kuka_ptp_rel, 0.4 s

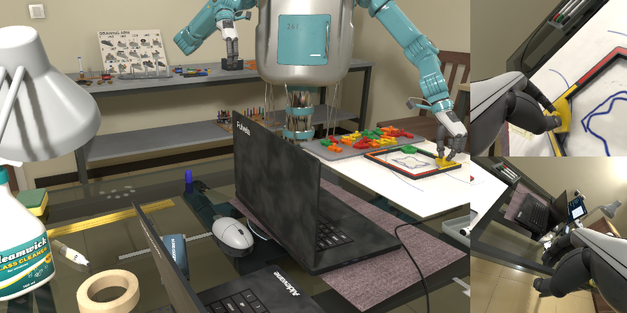R joints 36 46 -24 131 46 -94 33, 439 -230 290, 0 0 -100, 97 26 0, 31, tips 15 24 124, 24 70 125, 6 70 125. L joints 29 41 -32 70 18 -55 57, 530 452 33, -2 -1 -100, -81 -58 3, 2, tips 15 -33 125, 16 -56 125, 6 -44 71. Torso joints 363. Base. Camera 1711 6 469, -91 -16 -37, -17 99 -1

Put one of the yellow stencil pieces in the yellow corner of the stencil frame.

R: GRIP(31.9)
L: PTP_REL {A1 0.27, A2 -0.44, A3 -0.09, A4 -1.52, A5 -0.04, A6 1.05, A7 -0.42}
L: GRIP(0.0)
